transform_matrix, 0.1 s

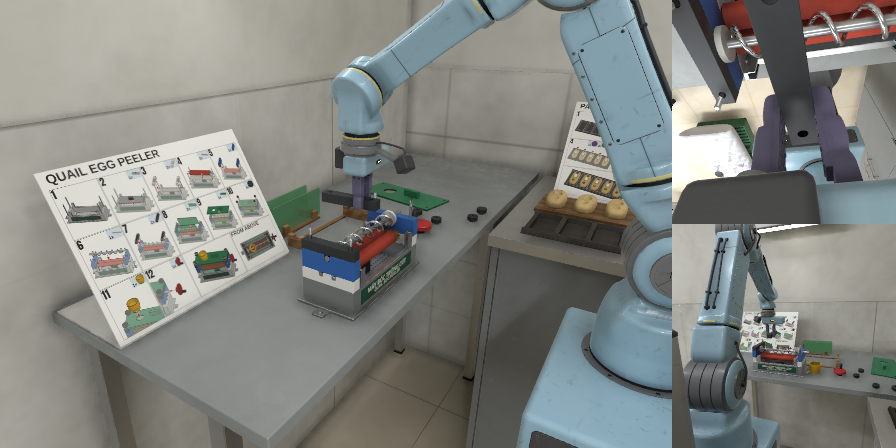R 525 66 187, 1 0 -100, 7 -100 0, 19. Base. Camera 109 755 474, 52 -77 -38, -83 -56 0
matrix: 0.997 0.071 0.008 0.525 0.071 -0.997 0.002 0.066 0.008 -0.001 -1.000 0.187; gripper: 0.019
base: 0.000 0.000 0.000

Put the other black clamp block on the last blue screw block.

matrix: 0.999 0.046 0.001 0.523 0.046 -0.999 -0.003 0.011 0.000 0.003 -1.000 0.187; gripper: 0.000
